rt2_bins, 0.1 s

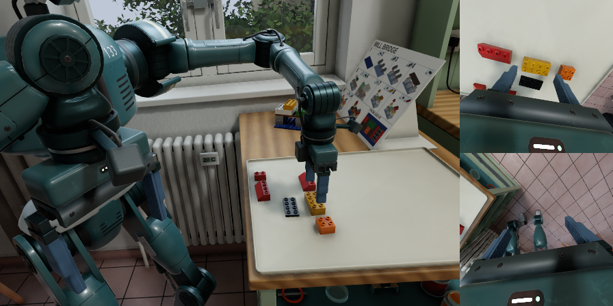R 376 -178 1076, 0 0 -100, 0 -100 0, 110. L 477 242 914, 0 0 -100, 56 -83 0, 74. Base. Camera 636 -314 1315, -50 73 -47, 84 53 -9

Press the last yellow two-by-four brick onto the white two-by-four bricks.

0 128 128 128 128 128 128 0 128 128 128 128 128 128 83 128 128 128
